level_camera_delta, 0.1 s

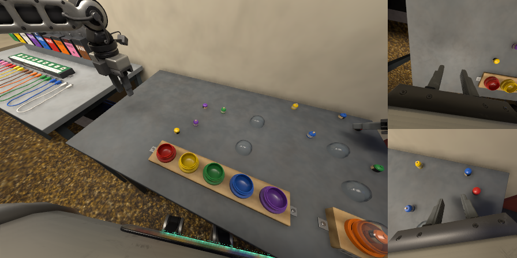R 626 360 311, -7 76 64, 99 0 11, 40. L -250 272 404, 0 100 0, 89 0 -46, 40. Base. Head 10 51. Camera 429, 0 77 63, 100 0 0

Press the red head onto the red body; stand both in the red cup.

R539506521500520500500 L500500500 B500500500 E499500
